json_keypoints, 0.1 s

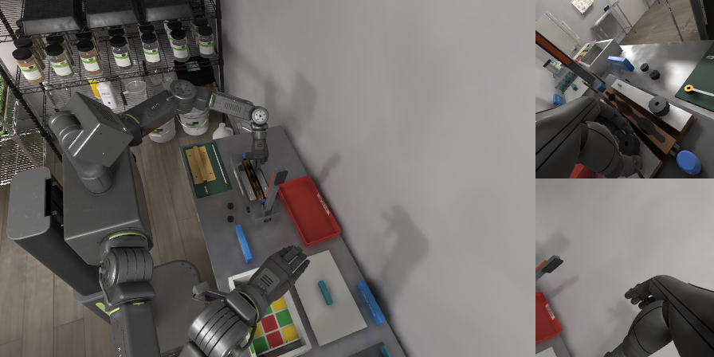R 381 -370 1343, 44 23 -87, 76 41 50, 81, tips 13 -10 103, 18 89 104, 3 90 105, -11 90 102, -24 88 86. L 552 211 934, 0 0 -100, 26 96 0, 26, tips 12 -20 105, 20 -58 105, 5 -58 106, -8 -33 55, -18 -33 50. Base. Camera 233 -575 1978, 26 54 -80, 93 -35 7
{"right": {"points": [328.1, -398.3, 1446.6, 342.7, -390.6, 1317.6, 419.6, -349.7, 1367.9], "thumb": [12.5, -10.4, 103.3], "index": [17.7, 89.0, 104.3], "middle": [3.3, 89.6, 105.3], "ring": [-10.5, 89.9, 102.2], "little": [-23.7, 87.8, 85.8]}, "left": {"points": [552.0, 210.6, 1053.8, 557.8, 232.6, 933.8, 545.7, 188.7, 933.8], "thumb": [12.3, -20.1, 105.0], "index": [19.9, -57.9, 105.4], "middle": [5.5, -58.5, 105.6], "ring": [-8.4, -33.4, 55.1], "little": [-18.1, -33.2, 50.1]}, "base": [0.0, 0.0, 0.000]}

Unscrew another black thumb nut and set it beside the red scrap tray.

{"right": {"points": [327.5, -398.9, 1446.6, 342.1, -391.2, 1317.6, 419.0, -350.2, 1367.9]}, "left": {"points": [551.3, 209.4, 1054.6, 557.2, 226.2, 934.6, 545.3, 192.9, 934.6], "thumb": [12.3, -26.1, 105.0], "index": [19.9, -52.9, 105.4], "middle": [5.5, -52.5, 105.6], "ring": [-8.4, -33.4, 54.4], "little": [-17.5, -33.5, 49.7]}}
